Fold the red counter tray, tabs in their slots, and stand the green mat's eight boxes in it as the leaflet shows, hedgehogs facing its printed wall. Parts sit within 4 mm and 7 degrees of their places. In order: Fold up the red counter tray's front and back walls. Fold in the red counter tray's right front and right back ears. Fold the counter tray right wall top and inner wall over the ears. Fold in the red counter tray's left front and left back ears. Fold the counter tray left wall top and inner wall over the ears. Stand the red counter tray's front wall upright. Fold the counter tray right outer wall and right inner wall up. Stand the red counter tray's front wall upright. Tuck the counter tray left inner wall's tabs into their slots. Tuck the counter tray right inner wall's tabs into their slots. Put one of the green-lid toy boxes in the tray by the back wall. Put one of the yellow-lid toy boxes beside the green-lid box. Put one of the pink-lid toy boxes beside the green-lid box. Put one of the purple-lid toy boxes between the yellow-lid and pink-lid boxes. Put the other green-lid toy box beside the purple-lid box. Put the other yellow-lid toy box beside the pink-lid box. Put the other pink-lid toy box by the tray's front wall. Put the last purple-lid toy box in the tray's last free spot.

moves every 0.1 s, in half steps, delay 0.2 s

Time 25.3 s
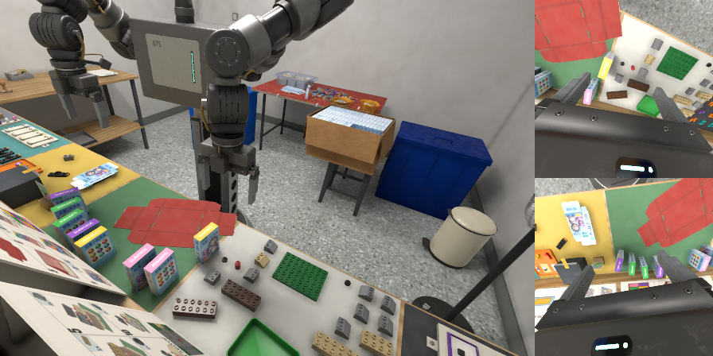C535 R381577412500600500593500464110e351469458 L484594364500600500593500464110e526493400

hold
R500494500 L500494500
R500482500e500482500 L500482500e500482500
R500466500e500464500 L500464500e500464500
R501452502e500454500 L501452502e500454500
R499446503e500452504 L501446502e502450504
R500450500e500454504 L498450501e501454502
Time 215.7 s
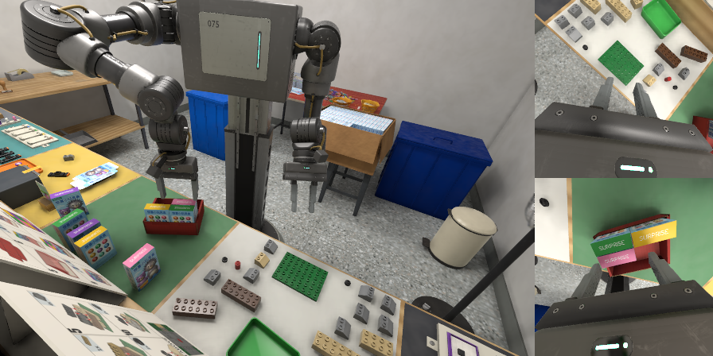C535 R443620390500600499400500501082e390521395 L533611372502581441400499496036e547613463

R368500502500538500500
R373500502501538502500
R373500504501538502500
R371500503500536500500
R371500503500536500500e419494576
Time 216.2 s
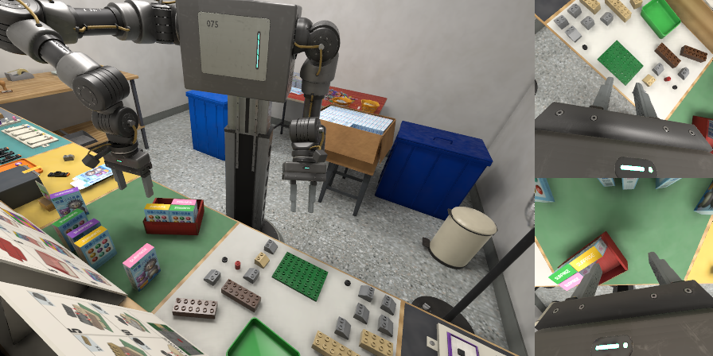C535 R411618390500600500405500533082e362518408 L532611372502581441400500496036e547613463

R371500503500538500500e431488573
R374498501501538502500
R388498502501532502500
R403498502498528501500
R431500501498520501500
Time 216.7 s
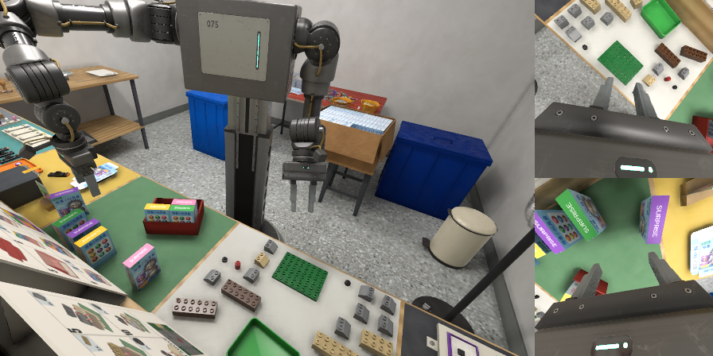C535 R377618391500600500422500563082e341517428 L532611372502581441400500496036e547613463

R459500500500512500500
R480500500501506502500
R493500499
R497500499
hold
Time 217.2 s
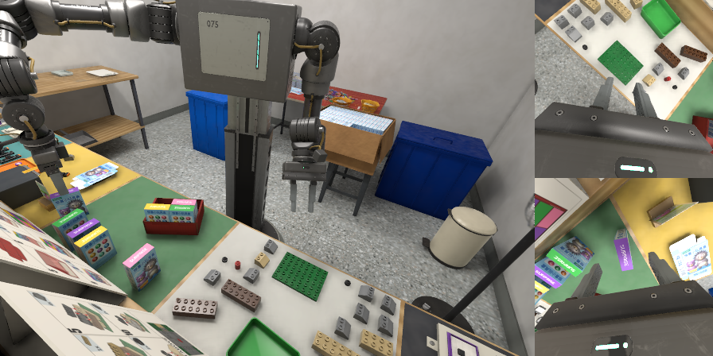C535 R360618391500600500433500574082e335517436 L532611372502581441400500496036e547613463

hold
hold
hold
hold
R503498501
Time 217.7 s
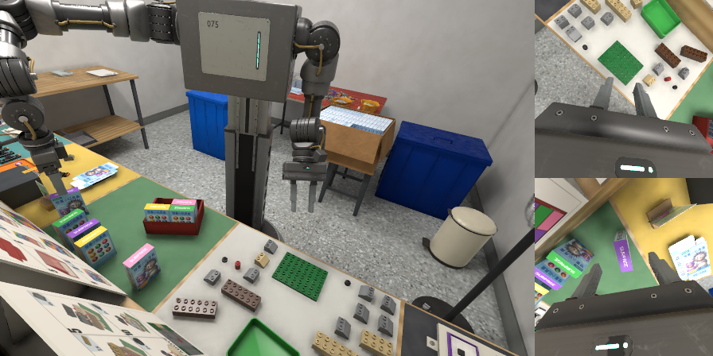C535 R360618391500600500433500575082e335517436 L533611372502581441400500496036e547613463

hold
hold
hold
R503520501500500500461
R503538503
R501544502
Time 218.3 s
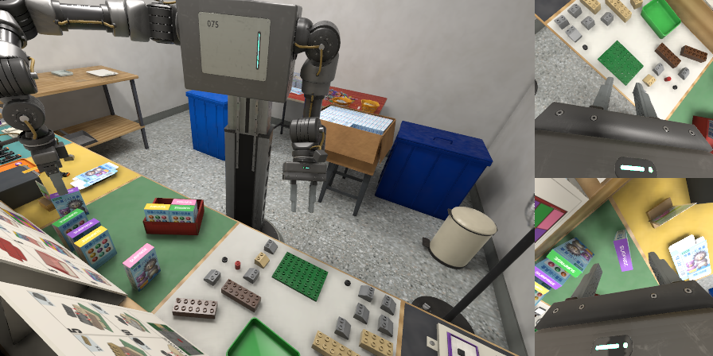C535 R360618391500600500433500575082e335517436 L533611372502581441400500496036e547613463

R500536500
R500522500500502500500
hold
hold
hold
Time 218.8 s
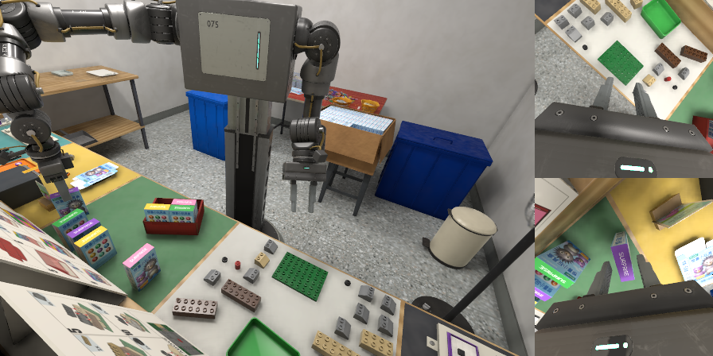C535 R360627391500600500434500575043e336523434 L533611372502581441400500496036e547613463

hold
hold
R500500500500500500497
hold
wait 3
R501500502500500500497
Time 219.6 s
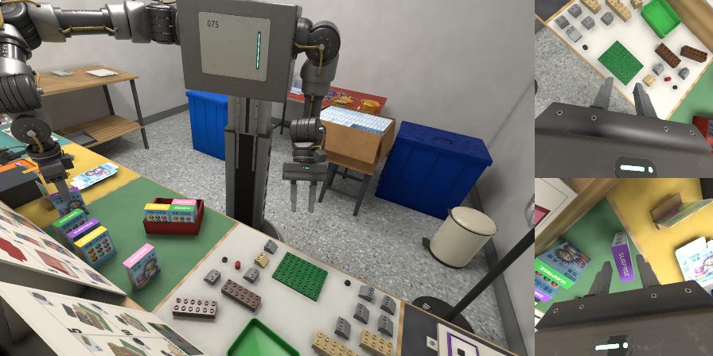C535 R360627391500600500434500575041e336523434 L533611372502581441400500496036e547613463

hold
R500500500500500500497
hold
R500500500500500500497
hold
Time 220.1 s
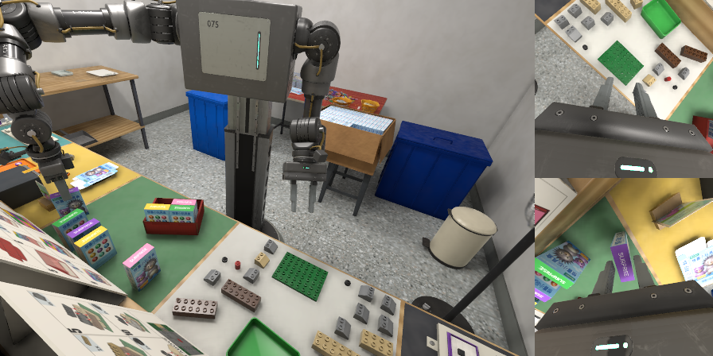C535 R360627391500600500434500575034e336523434 L533611372502581441400500496036e547613463

R500498500500500500497
hold
R500500500500500500497
hold
R500500500500500500497
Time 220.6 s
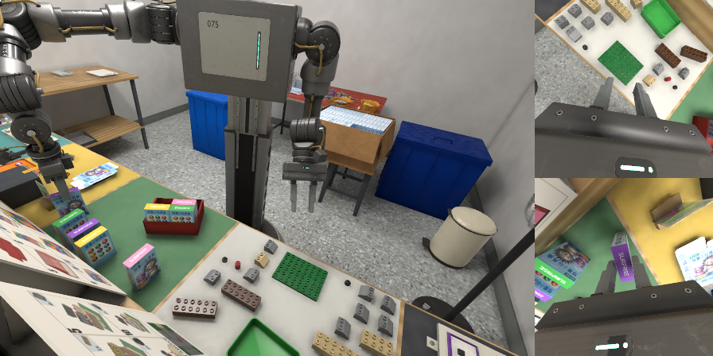C535 R360627391500600500434500575025e336523434 L533611372502581441400500496036e547613463

hold
R500500500500500500497
R500490500
R502472499500500500497
R502452499e494468507
R501440502e495458509
R507426501500492500500
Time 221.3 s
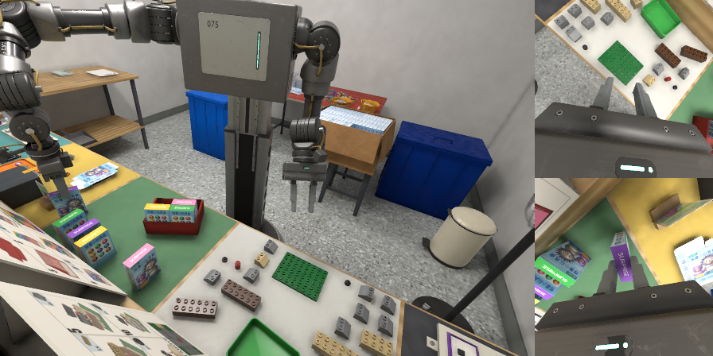C535 R360625391500600500434500575024e336521435 L533611372502581441400500496036e547613463

R520408500500480500500
R540412498500460500500
R566434498502434499500
R586462498502414499500
R591482498500408500500e540476451
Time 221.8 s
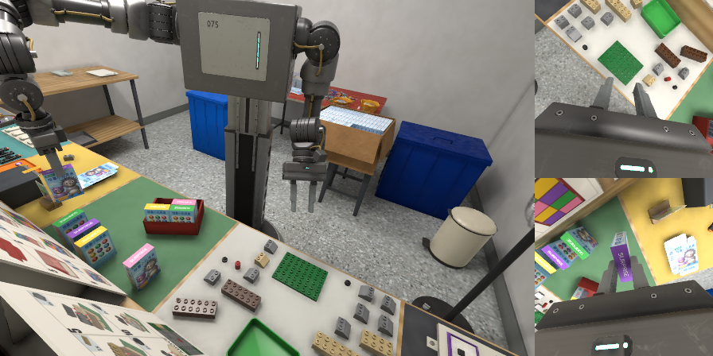C535 R365604391500600499423500564024e335509437 L532611372502581441400500496036e547613463

R592494498500406500500e547482443
R591500498500408500500e553490441
R592500498502408499500e554490442
R591500498502408499500e558492443
R591500498500408500500e562490446
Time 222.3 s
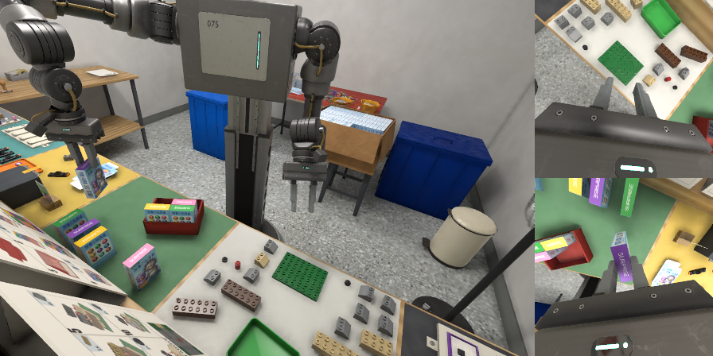C535 R388599390500600500401500486024e346503424 L533611372502581441400500496036e547613463

R593500500499406498500
R592500498500406500500
R592498498500406500500
R586502498502414499500
R574504499502424499500e568494465
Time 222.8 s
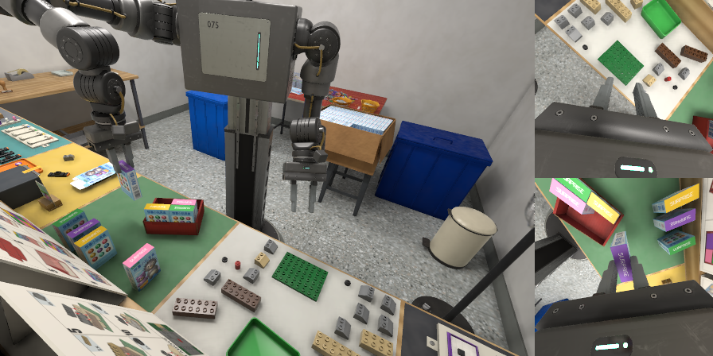C535 R412599390499600500445500416024e363501409 L533611372502581441400500496036e547614463

R554504499499444498500
R532502499499466498500
R513502501500486500500
R503500501500496500500
R500500500
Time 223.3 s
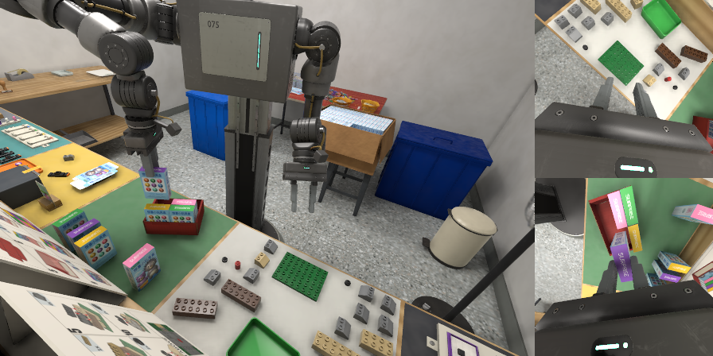C535 R430600390500600500502500400024e378500401 L533611372502581441400500496036e547614463

hold
hold
R500522504493500499500
R497542508487500499500
R500552511482500499500
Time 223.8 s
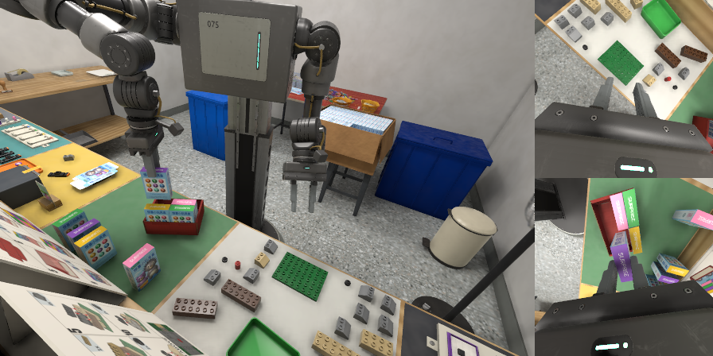C535 R430601390500600499504499400024e379500401 L533611372502581441400500496036e547614463

R506550508480500500500
R505546507487500499500
R503546503493500499500
R500550500
R497556499
